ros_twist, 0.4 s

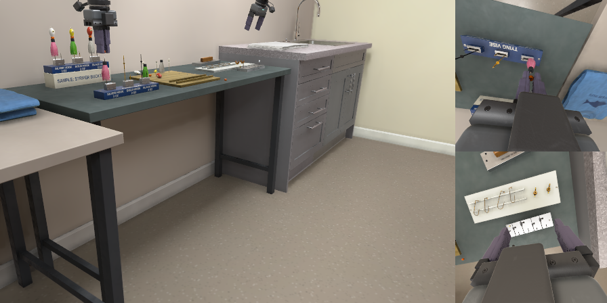R 256 -450 1043, 34 0 -94, 0 -100 0, 94. L 173 570 982, 0 0 -100, -5 100 0, 11. Base. Camera -908 1319 1099, 56 -75 -35, -80 -60 3

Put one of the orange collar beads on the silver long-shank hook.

right_twist: {linear: {x: 0.000, y: 0.000, z: 0.000}, angular: {x: 0.00, y: 0.00, z: 0.00}}
right_gripper: {position: 0.094}
left_twist: {linear: {x: 0.002, y: -0.001, z: -0.033}, angular: {x: -0.01, y: 0.01, z: 0.01}}
left_gripper: {position: 0.009}
cmd_vel: {linear: {x: 0.000, y: 0.000}, angular: {z: 0.000}}
